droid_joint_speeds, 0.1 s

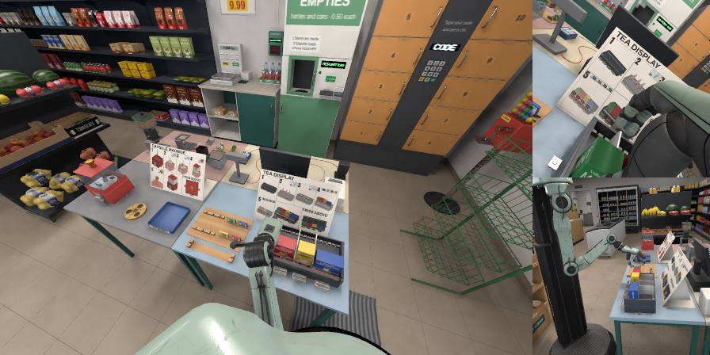R joints -64 -8 130 -24 -78 27, 342 372 173, 19 13 -97, 82 53 23, 67, tips 20 13 148, 31 99 150, 8 99 149, -13 48 78. Torso joints 666. Base. Head 51 43. Camera 82 65 896, 46 57 -68, 78 -63 0

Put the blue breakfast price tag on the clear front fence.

[0.00, 0.02, 0.03, 0.00, -0.04, -0.02, 0.41, 0.000, 0.000, 0.000, 0.000, 0.000, 0.000, 0.000, 0.000, 0.000, 0.000, 0.000, 0.000, 0.000, 0.000, 0.000, 0.00, 0.00, 0.00]
